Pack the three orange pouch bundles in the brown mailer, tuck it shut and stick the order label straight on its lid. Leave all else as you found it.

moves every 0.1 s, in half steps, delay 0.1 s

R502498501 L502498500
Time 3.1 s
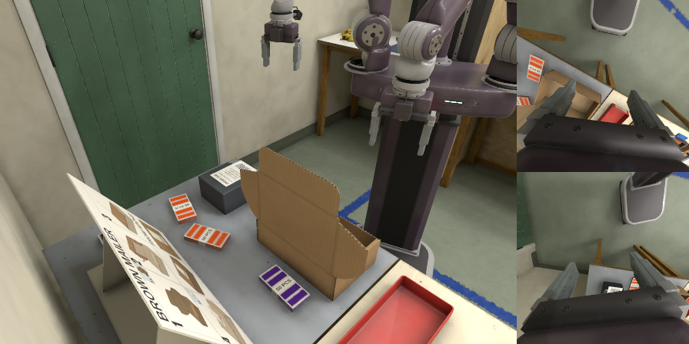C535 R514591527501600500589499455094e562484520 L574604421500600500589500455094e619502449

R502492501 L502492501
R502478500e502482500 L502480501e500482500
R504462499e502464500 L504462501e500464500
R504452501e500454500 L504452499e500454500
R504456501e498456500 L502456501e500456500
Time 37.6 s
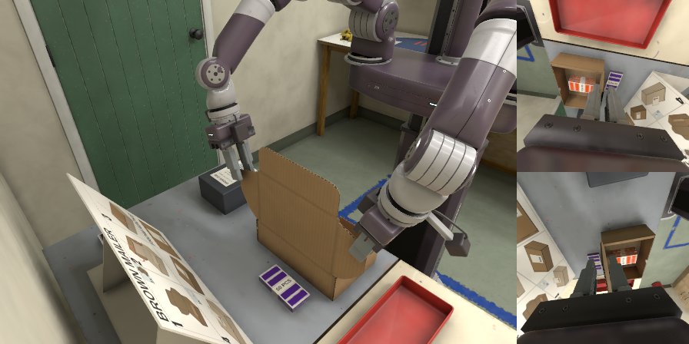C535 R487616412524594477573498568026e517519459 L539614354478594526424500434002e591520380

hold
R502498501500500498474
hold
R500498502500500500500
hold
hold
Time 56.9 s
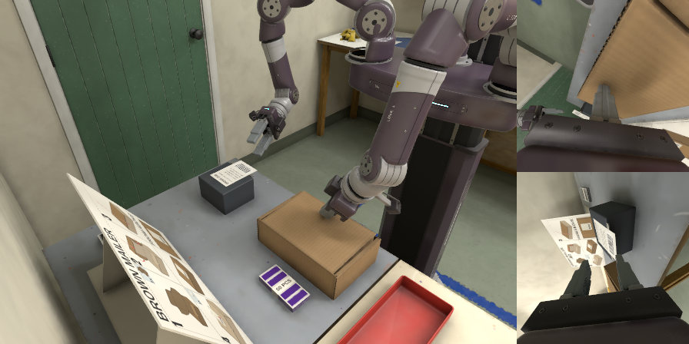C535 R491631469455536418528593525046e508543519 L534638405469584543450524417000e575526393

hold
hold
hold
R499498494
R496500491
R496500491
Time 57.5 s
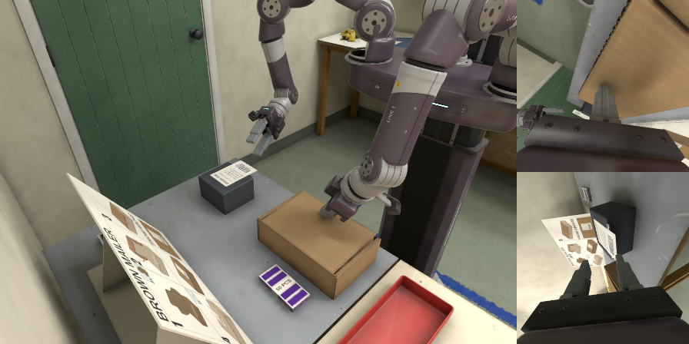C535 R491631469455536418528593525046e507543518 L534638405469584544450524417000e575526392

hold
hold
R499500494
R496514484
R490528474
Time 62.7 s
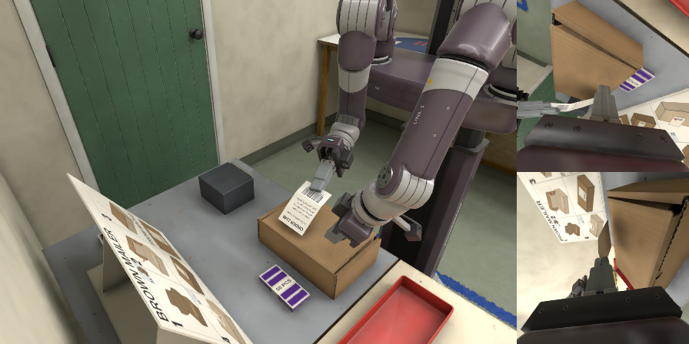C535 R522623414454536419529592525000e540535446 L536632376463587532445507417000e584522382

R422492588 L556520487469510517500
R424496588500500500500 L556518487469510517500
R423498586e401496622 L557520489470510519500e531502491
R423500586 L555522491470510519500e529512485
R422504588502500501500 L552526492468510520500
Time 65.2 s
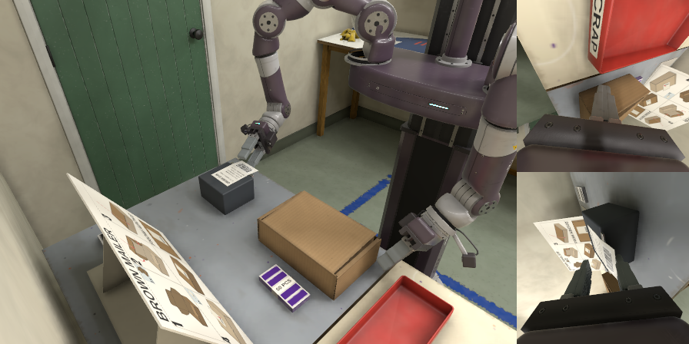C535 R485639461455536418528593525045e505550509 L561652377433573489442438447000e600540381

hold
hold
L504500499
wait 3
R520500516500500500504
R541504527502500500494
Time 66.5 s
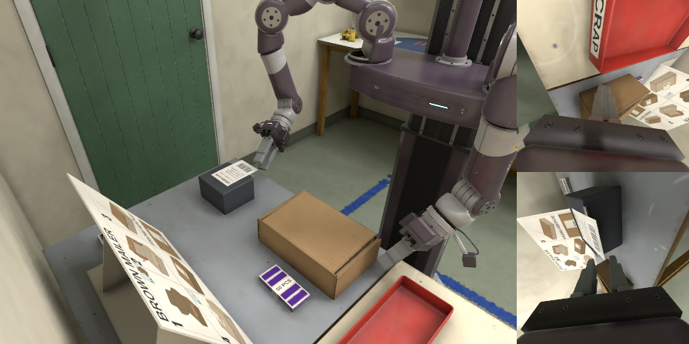C535 R500642452464553423542583537013e506544496 L561652376433573489442438447000e600541380

R558544413523496468488
R554544424522496470500
R549536435521496475500 L501498504
R535520455514498482500 L497498507
R524508472506498490500 L493500512
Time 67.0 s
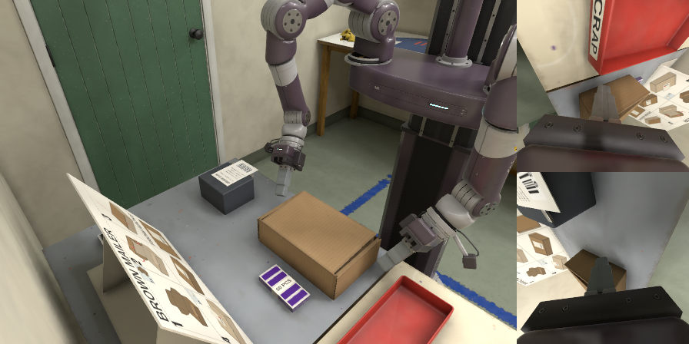C535 R512652435480572433557564552000e514542467 L561652377433573489442438447000e599541381

R519500483e510500473 L489500515
R515498486e509500477 L489500515
Re507500486
hold
hold
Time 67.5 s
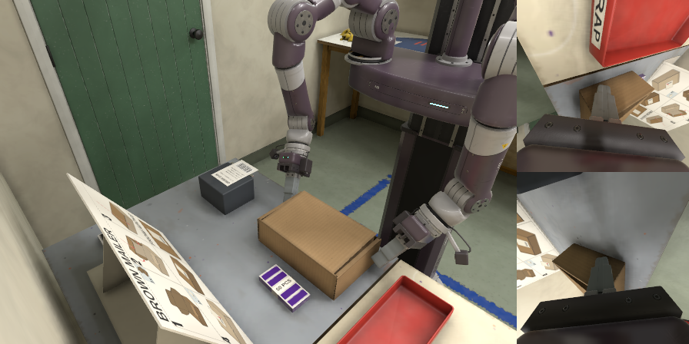C535 R515652431483573434559561553000e516542463 L559652379433573489442438447000e597541383

hold
L500498502
hold
R502498500 L500498502
R504498499 L499498502
R504498499 L499498504
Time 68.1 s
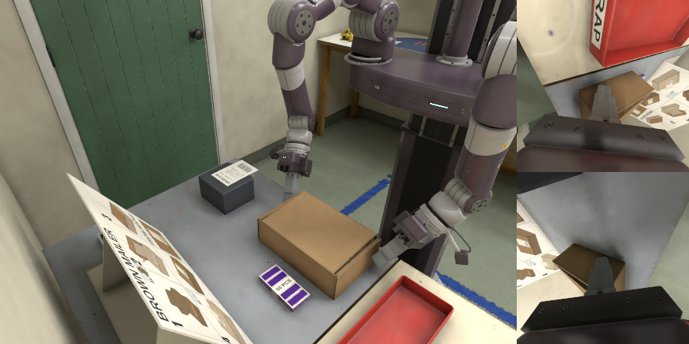C535 R515652430483573434559561553000e516542463 L559652379433573489442438447000e597541383

hold
hold
hold
R502500500
R503498497 L499498502
R505498497 L497498505
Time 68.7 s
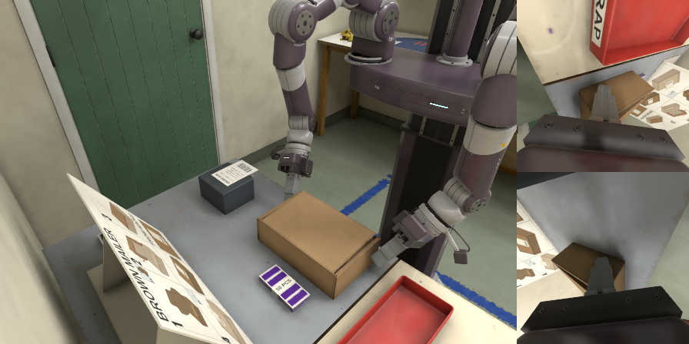C535 R516652430482573434559561553000e517542462 L559652379433573489442438447000e596541383

hold
L497500507
hold
hold
L499498504
hold
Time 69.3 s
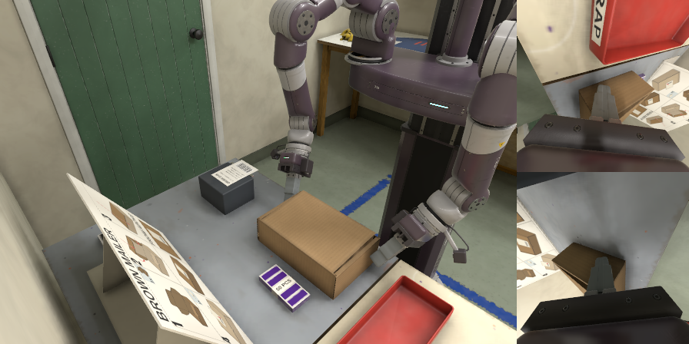C535 R515652430482573434559561553000e517542462 L559652380433573489442438447000e596541384

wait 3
R505496497501498498500 L497496505502500500500
R505490495506498492500 L497490503507500494500
R504482493509498488500 L495482503512502489500
R503476493513498485500 L495478503515502486500
R503474493516498480500 L495474503517502484500
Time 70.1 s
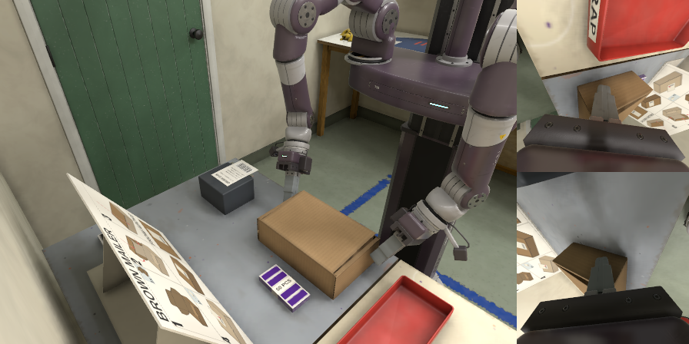C535 R515649430488580441564552557000e518535461 L558649379439579494437448442000e595535384

R503472493517498477500 L495472503520502481500
R503470493517498477500 L494470501522502479500
R502468491519498477500 L492470502522502479500
R500470492519498477500 L492472500520502479500
R497472488519498477500 L489474498522502479500
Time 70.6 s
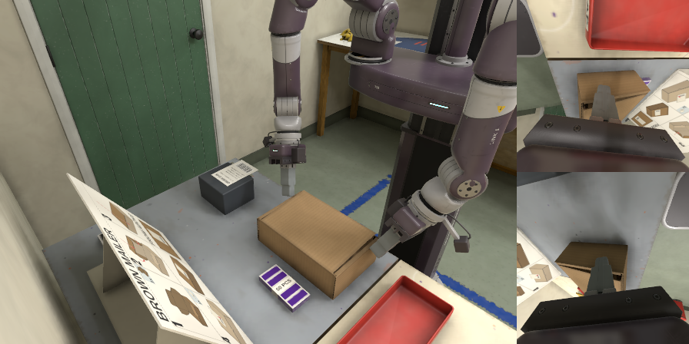C535 R514641428505589455571528564000e518522460 L557641378455589509429471436000e593523383

R493474487519500477500 L488474493522500479500
R490474484518500479500 L484476491520500479500
R490476482518500479500 L481476490520500479500
R489476480517500477500 L481478490522500479500
R487478478519500477500 L479478490522500479500
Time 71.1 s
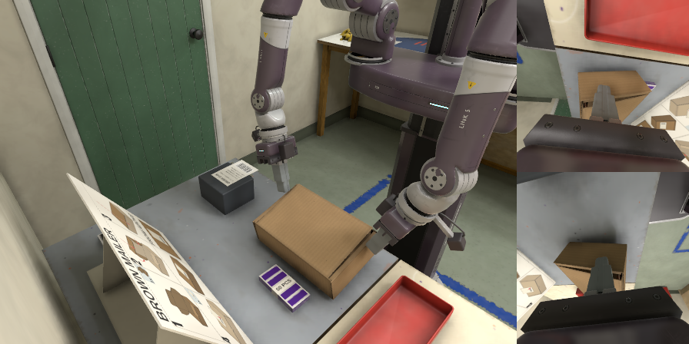C535 R510635424523593471574503567000e517517457 L553635375474593525426497433000e588518380

R487478478519500477500 L479480488522500479500
R487480478519500477500 L478482487522498479500
R487482478519500475500 L478484487520498479500
R485486479517500477500 L476486487520498481500
R487488478516500480500 L477490489519498483500
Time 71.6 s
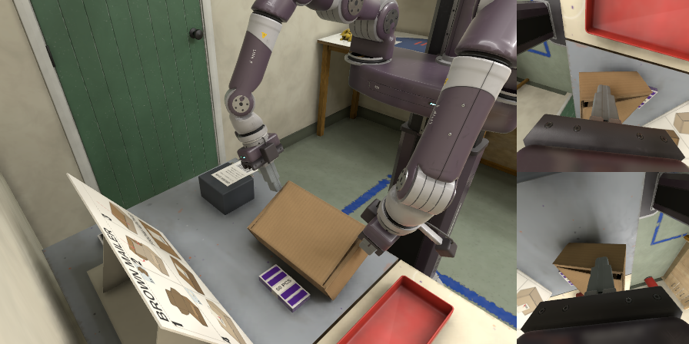C535 R505631420540591487572477565000e516523454 L547631370491591541428523435000e585524378

R489490480514502482500 L481492490517500484500
R492492483511502485500 L484494491513500487500
R497496488506502490500 L487498497508498492500
R503498493
R505500497500500498500
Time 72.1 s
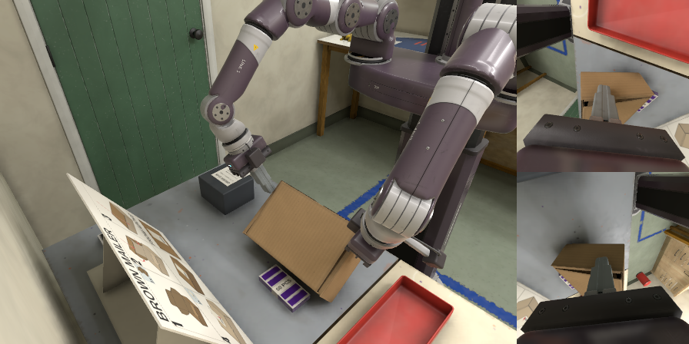C535 R502630417548588494570466563000e514531453 L545629368499588548430534437000e583534377

hold
L497502505
hold
R503498495 L495500505
R502498491 L493500504
R501496487 L488498501
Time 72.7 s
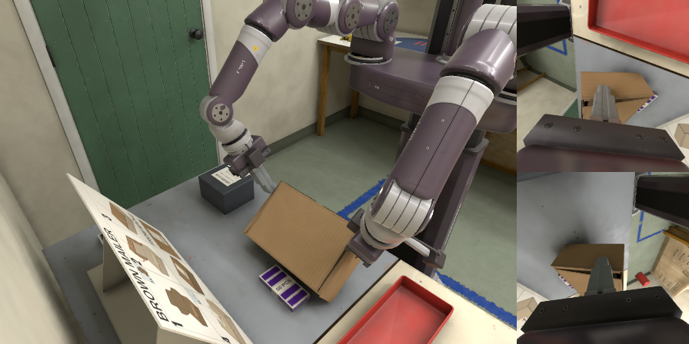C535 R502630417548587495569466563000e514532452 L544629368499588548430534437000e583534377

R499494486 L487498499
R496496484 L483498498
R494498483498502499500 L481498496
R492502481 L480502492
R492508481 L480508494
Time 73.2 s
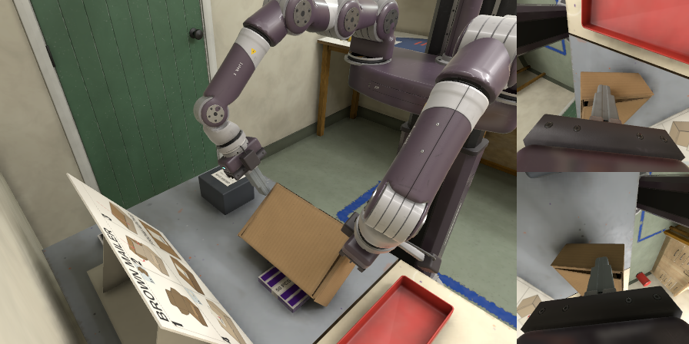C535 R498630413548588495570465563000e513536452 L540629364500588548430534437000e582539376

R494510483 L483512496
R496514484 L485516497
R499514486 L487518499
R502512489 L490514502
R504506493 L493508506
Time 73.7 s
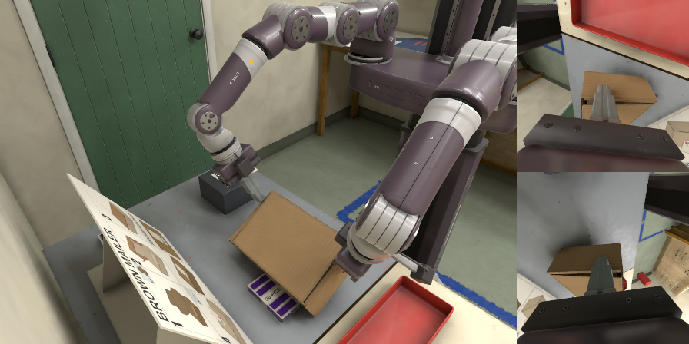C535 R496633411548587494569465563000e513543451 L538632362499588548430534437000e581546376

L497504507
hold
hold
hold
hold
hold
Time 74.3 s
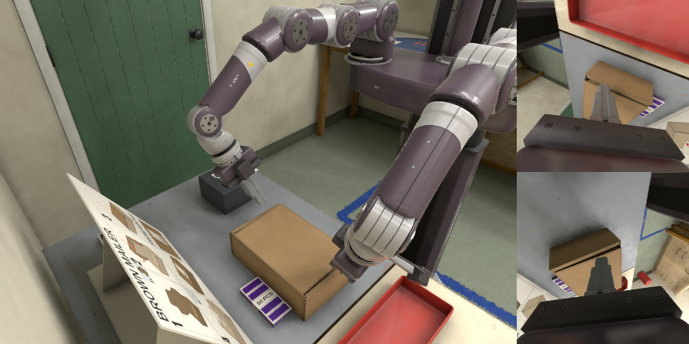C535 R497633410549587494570466563000e513544451 L537633363499587548430534437000e581547376

R503498503
hold
hold
hold
L487496524501492504500
L471494550500484508500
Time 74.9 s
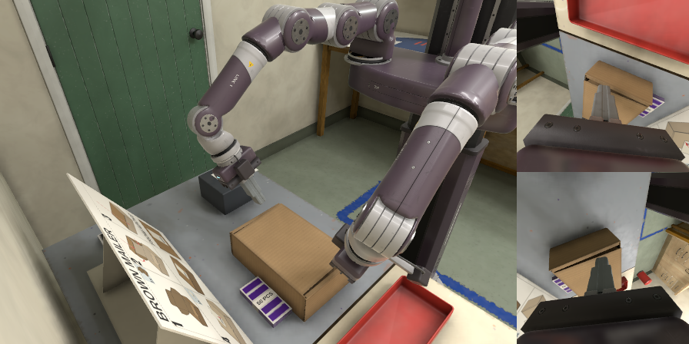C535 R497633410549587494570466563000e513544451 L535633366495587549432533434000e581545376

L454492576501476512500
L445488589501470514500
L442488596502468516500
L443492591500468516500
L455508572501476512500
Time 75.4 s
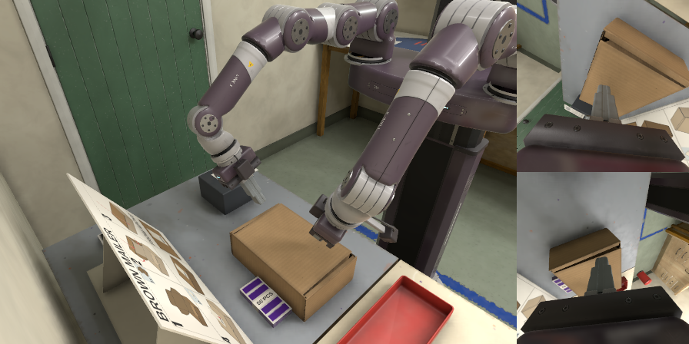C535 R497633411549587494570465563000e513544451 L521631388473585544448525419000e575530387

L469522550501486506500
L480530529501494504500
L489528515
L497524507
L503518503
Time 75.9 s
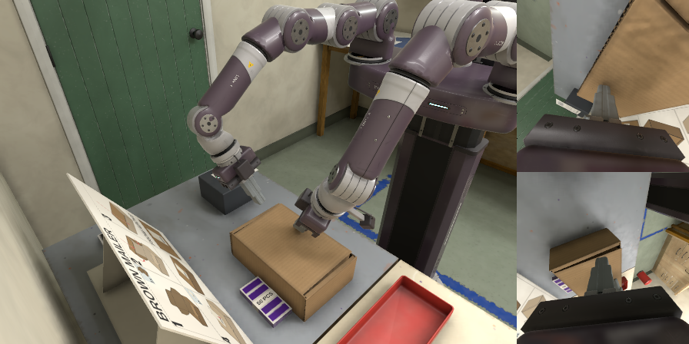C535 R497633411549587494570466563000e513544451 L517638393469585544450525417000e572534390

L502518501
L502520501
L502512501
hold
hold
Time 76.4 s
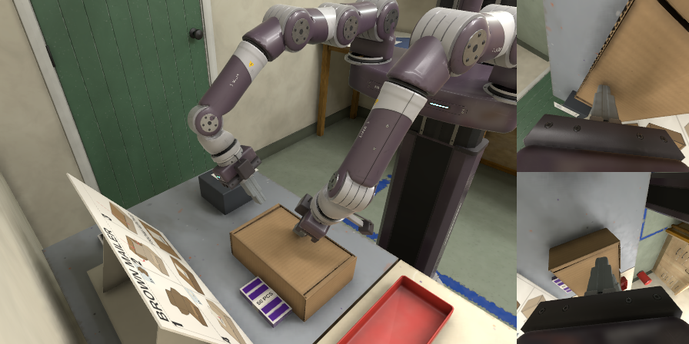C535 R497633411549587494570466563000e513544451 L517641393469584544450525417000e571537390

R498502511494500508510 L515506511
R495506524487500515508 L527506518
R495504530484500518500 L537506526
R495502530484500520500 L538506530
R495504530482502521503 L538506530
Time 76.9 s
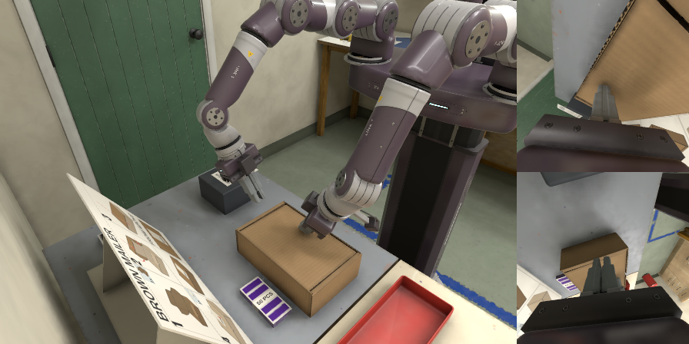C535 R495635416538591484573481566006e512532454 L522641397468584543451524416000e572533391

R493504532483502523507 L537506528
R492506537479500525500 L537506526
R492506543476500530505 L535506529
R490506547474500531500 L535506529
R491504549474500531504 L533502525
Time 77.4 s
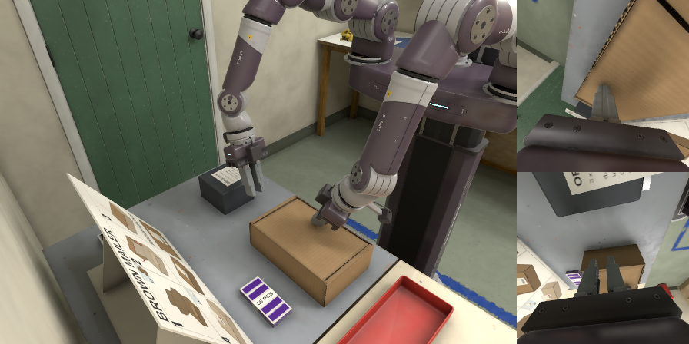C535 R493637426516592465575512565018e511521463 L530641402468584543451524416000e573529392

R490506547476500530500 L520482514
R490506547477502532505 L501464498500496498500
R490504547475502533500e507518556 L469464464496484499500e504478501
R490504547473500533505e511528563 L446480437492472500500e501494496
R493504549475500533500 L435494423489466498500
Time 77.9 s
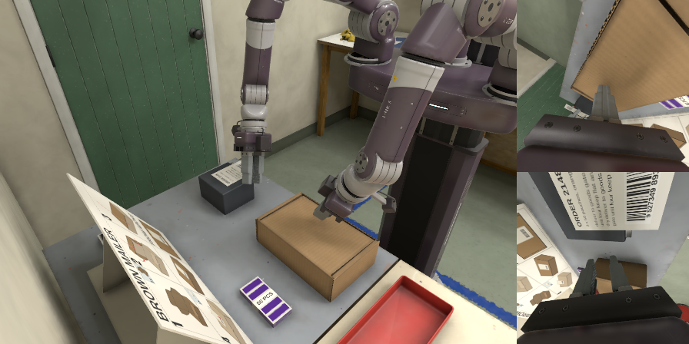C535 R490638438491583445567546558032e511523476 L526635398465586537460522411000e574524392

R493504549475500533504 L427496416488466501500
R492506547475502533500 L427498414488464501500
R489506552477502532506 L426498412488464501500
R488512556476500530500 L425498417487464499500
R487516558478500530506 L426498421485464499500
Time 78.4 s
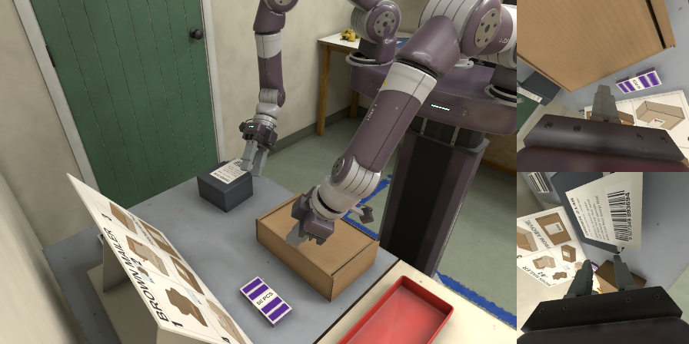C535 R489637448469561427550576542038e508533492 L508635375457589517489514402000e572533391

R485518559480502527500 L438496436488470501500
R485522561482502527507 L452496454490478500500
R489524560485504524500 L470498476494488499500
R494502501501500498500 L504500516502504500500
hold
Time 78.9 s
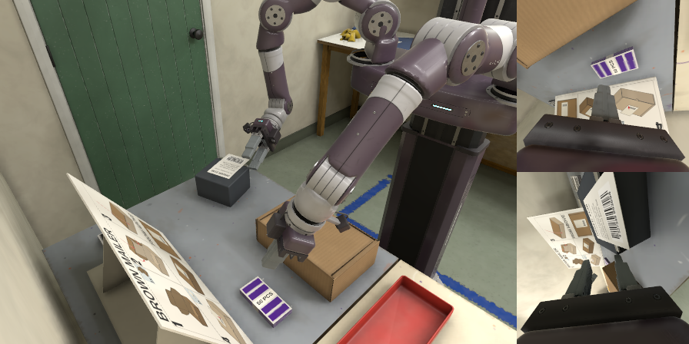C535 R488635456461542418536589528048e507544506 L501635368456590508502510400000e571540390

hold
R501502498504500499495
hold
R505496503502500501503
R523494511502500500500
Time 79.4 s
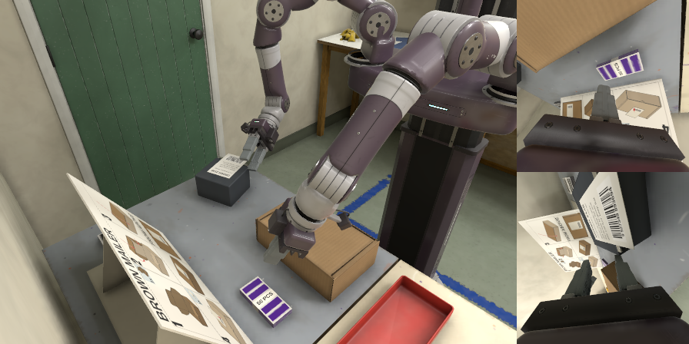C535 R488637455461545419538587531047e507542503 L500635368456590508501510400000e571538390

R541488525500500500487
R548478548500500500500
R539476569500498500485 L501504498500498500500
R503482583499494496500 L493520489500492498500
R466492590501492494489 L485540481501488498500
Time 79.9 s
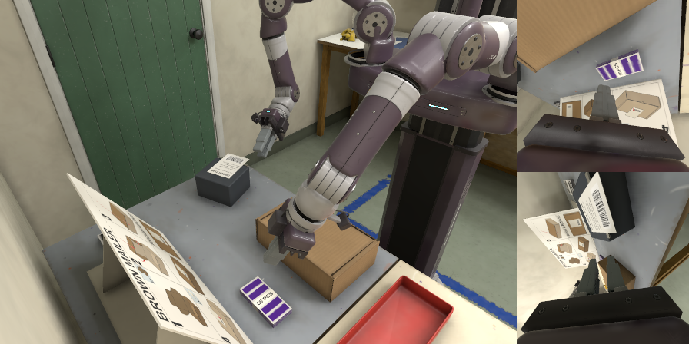C535 R494632471463545419538587531006e510537518 L499638366457590507505510401000e570541390

R438504586503490493500 L480558476501484496500
R422512578503488493495 L482564475501484496500
R412522562503488493500 L490562484
R408532544503490493500 L498550492
R405544524503490493500 L503536497499498502500
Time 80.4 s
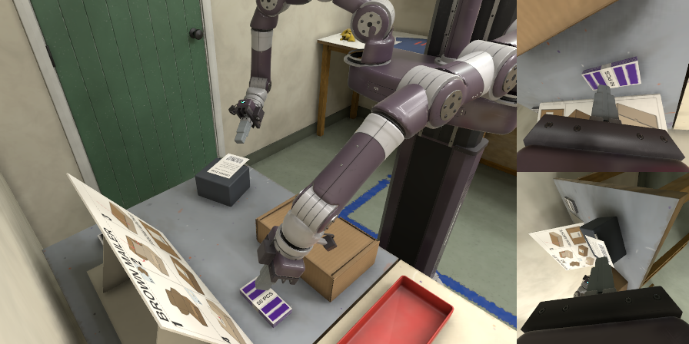C535 R472638487475548416540584536000e507542529 L496652362459591504513511401000e571563391

R409548507501492496500 L504524499
R423546487501494496500 L502516500
R442536470 L502514500
R463526455502500500500 L504506499
R480518447
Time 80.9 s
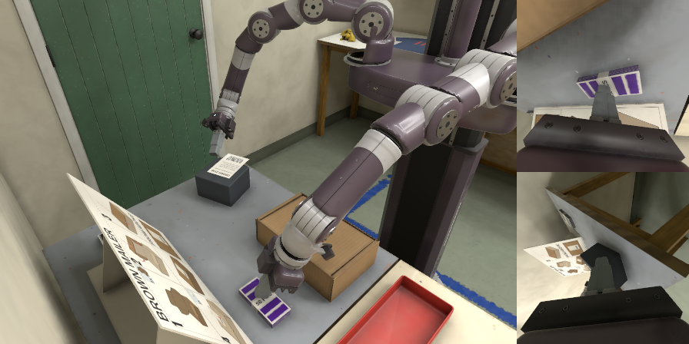C535 R457648483481549415541583538000e501559523 L495655362458591504514510401000e572569391

R487514445
R491510453
R496504472
R500500490
hold
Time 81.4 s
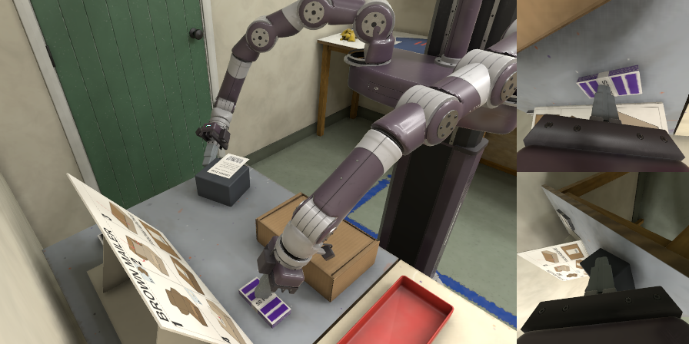C535 R454650475480549415541583538000e500562517 L495655362458591504514510401000e571569391

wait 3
R503498497
R503498495
R503496495
hold
hold
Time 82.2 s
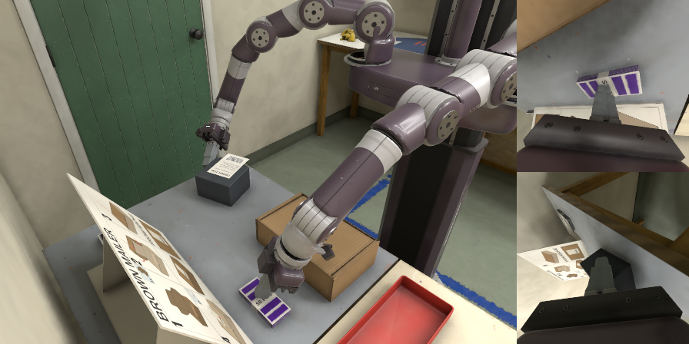C535 R454650474480549415541583538000e500561517 L495655362458591504514510401000e572569391

hold
R512500497 L512508507503500497500
R523500493 L520508514505500495500
R526498490 L523508519506500492500
R524498490 L523508521506500492500
R531500485 L524508523506500492500
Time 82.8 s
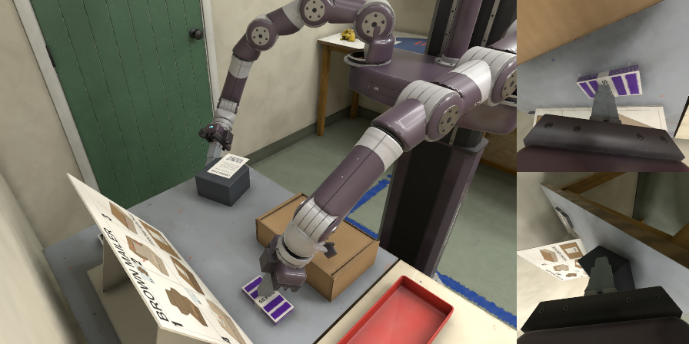C535 R457650473479550416541583538000e500559516 L497655365461592506514513402000e571565391

R534500480 L525508521506500492500
R538500477 L527508520508502492500
R533500476 L527508518508502492500
R532498478 L525508519508500492500
R532500480 L523508521506500492500
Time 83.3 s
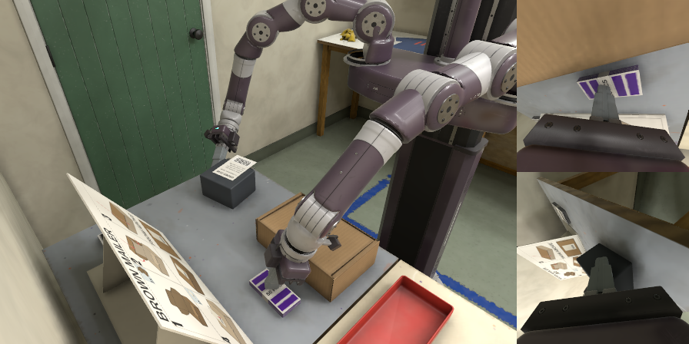C535 R462650470478550416541583538000e501557514 L501655368466593511515516402000e570561391

R532500480 L523508521506500492500
R530500481 L523508519506500492500
R523498484 L517506512
L512506507
R511500493
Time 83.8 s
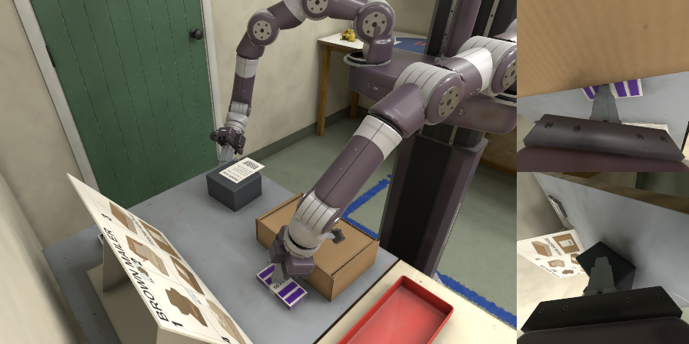C535 R467650467478550416541583538000e501555513 L504656372470594514516519403000e570559391

hold
R509498496 L509502502
R505496511 L506484501
R499492529500498498510 L501458498
R507484546500498500508 L497426495
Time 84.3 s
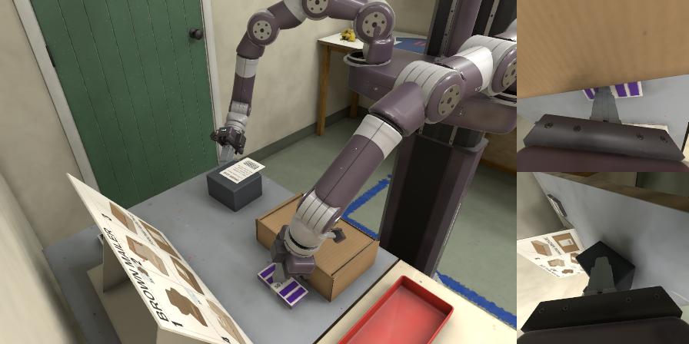C535 R467650468479550416541583538000e501556515 L505654372471594514516520403000e569555391

R525478554500498500517 L502412500
R551468560 L513408503500504502500
R570462555499500502522 L526416506503512503500
R582454528496504509500 L534440506506522507500
R585450495493508516510 L539466507506532509500
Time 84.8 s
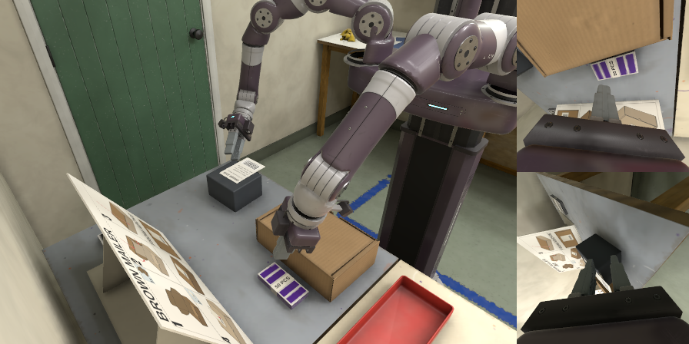C535 R480642482477548415540584537030e506546527 L508632372469593518508521403000e572534390

R582450464493512522500 L545486508507536511500
R574452448491512525506 L548492511505538513500
R563460453492510520500 L550494513505538513500
R547470464493506516500 L552492513505538511500
R527484482 L552492513507538511500
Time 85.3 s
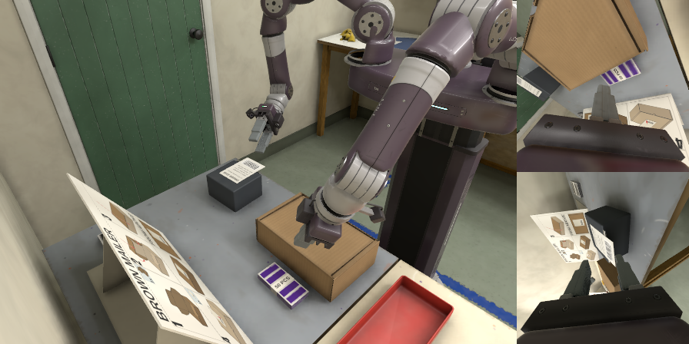C535 R496631472461538416527592529046e512540524 L520629375467589532473524407000e577529385

L550494513507536511500
R504498499498500500500 L543496510504530509500
L532498507504522507500
L519496504503512503500
hold
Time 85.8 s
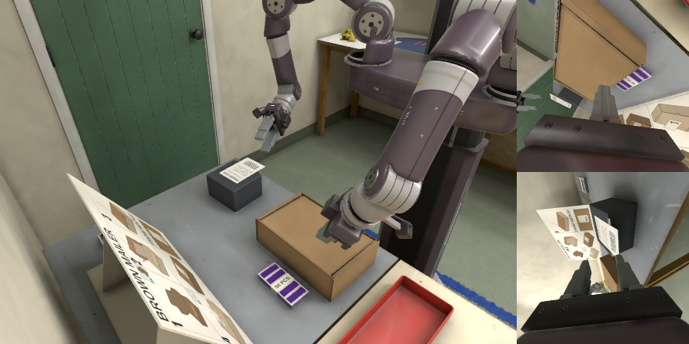C535 R497630472460536416526593528046e513541524 L528629377469585543451524416000e581528381

hold
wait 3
L504498499
L506498499
hold
hold
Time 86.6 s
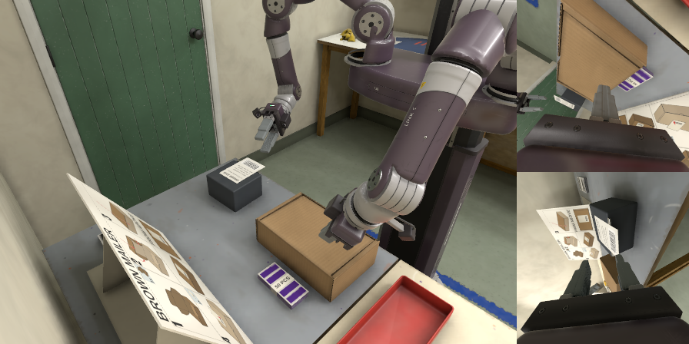C535 R497630471460536416526593528046e513541524 L529629377470585543451525417000e581527381

hold
R496516493
R489532486
R483534479
R479528478500500500497
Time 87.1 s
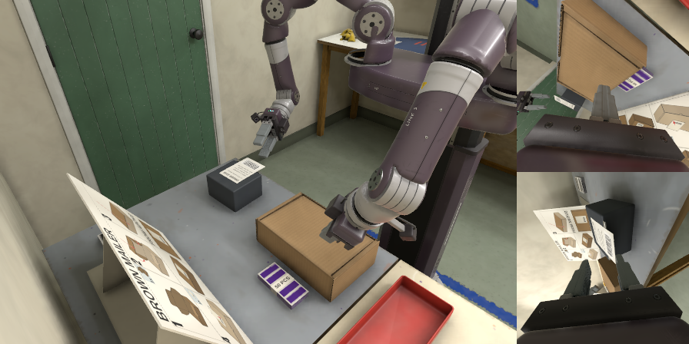C535 R495636469460536416526593528046e511546521 L529629377470585543451525417000e581527381

R480518476500500500497
R480510478
R491504486
hold
hold
